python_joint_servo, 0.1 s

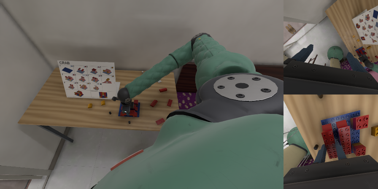R joints 63 55 -107 125 52 -69 32, 486 -222 777, 0 0 -100, 74 -67 0, 31. L joints 109 57 -95 107 103 -98 50, 733 324 1315, 0 0 -100, 0 -100 0, 110. Torso joints 803. Head -39 54. Camera 119 -45 1551, 45 -37 -82, -63 -78 1
right.servo_j([1.091, 0.966, -1.862, 2.184, 0.906, -1.209, 0.552])
right.gripper.move(0.031)
left.servo_j([1.899, 1.002, -1.650, 1.867, 1.792, -1.704, 0.873])
left.gripper.move(0.110)
torso.move(0.803)
head.move(-0.683, 0.949)

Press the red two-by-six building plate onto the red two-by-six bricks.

right.servo_j([1.092, 0.966, -1.862, 2.183, 0.907, -1.209, 0.550])
right.gripper.move(0.041)
head.move(-0.681, 0.949)
